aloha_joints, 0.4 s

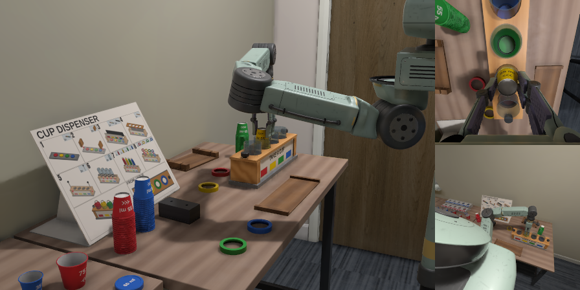R joints -28 101 78 106 76 98 14, 646 -213 148, 0 0 -100, -100 7 0, 40. Torso joints 617. Base. Camera 125 1189 507, 42 -87 -26, -90 -44 -1
[-0.481, 1.771, 1.362, 1.845, 1.319, 1.711, 0.237, 0.33, 0.617, 0.000, 0.000, 0.000]

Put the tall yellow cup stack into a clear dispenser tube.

[-0.482, 1.770, 1.364, 1.848, 1.321, 1.708, 0.236, 0.46, 0.617, 0.000, 0.000, 0.000]
